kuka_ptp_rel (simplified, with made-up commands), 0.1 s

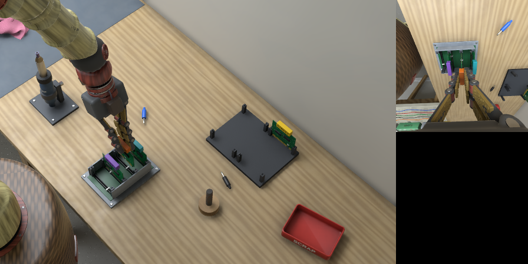R joints -47 -3 46 113 -33 32 132, 336 213 127, 17 -24 -96, 82 57 0, 11. Torso joints 264. Camera 383 -668 1483, 9 55 -83, 99 -14 1

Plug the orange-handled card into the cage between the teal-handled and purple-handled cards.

PTP_REL {A1 0.08, A2 0.21, A3 0.35, A4 -0.21, A5 -0.34, A6 -0.31, A7 0.31}
GRIP(0.0)
